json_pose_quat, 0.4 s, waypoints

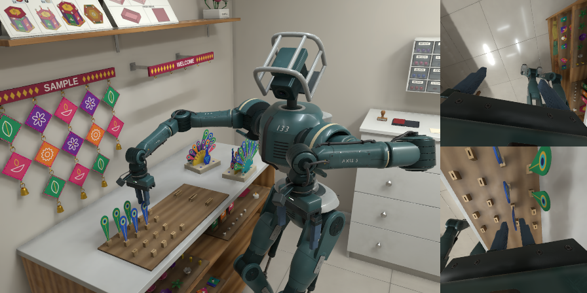R 561 -269 902, -5 -3 -100, 51 -86 0, 24. L 362 408 1081, 0 0 -100, 0 -100 0, 110. Base. Camera 908 971 1632, -46 -80 -37, -86 51 -3
{"right": {"position": [0.561, -0.269, 0.902], "rotation": [0.007, 0.965, 0.262, -0.028], "gripper": 0.024}, "left": {"position": [0.362, 0.408, 1.081], "rotation": [0.000, 1.000, 0.000, 0.000], "gripper": 0.110}, "base": [0.000, 0.000, 0.000]}

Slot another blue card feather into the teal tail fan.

{"right": {"position": [0.561, -0.269, 0.882], "rotation": [0.008, 0.965, 0.262, -0.028]}}
